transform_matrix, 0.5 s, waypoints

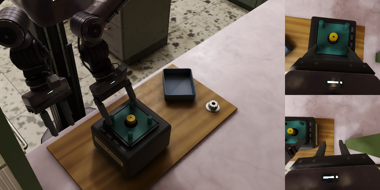R 506 -286 241, 48 -4 -88, 9 -99 10, 43. L 524 -96 162, 52 1 -85, 3 -100 1, 96. Base. Camera 1005 -466 904, -49 46 -74, 68 73 1
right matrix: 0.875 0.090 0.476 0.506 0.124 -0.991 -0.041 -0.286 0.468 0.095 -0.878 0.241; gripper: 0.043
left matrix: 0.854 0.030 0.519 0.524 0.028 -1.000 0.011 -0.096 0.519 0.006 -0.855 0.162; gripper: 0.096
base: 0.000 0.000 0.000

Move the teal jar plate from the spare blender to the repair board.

right matrix: 0.875 0.090 0.476 0.506 0.123 -0.992 -0.041 -0.285 0.468 0.094 -0.879 0.241
left matrix: 0.854 0.029 0.519 0.523 0.024 -1.000 0.016 -0.094 0.520 -0.001 -0.854 0.182; gripper: 0.086
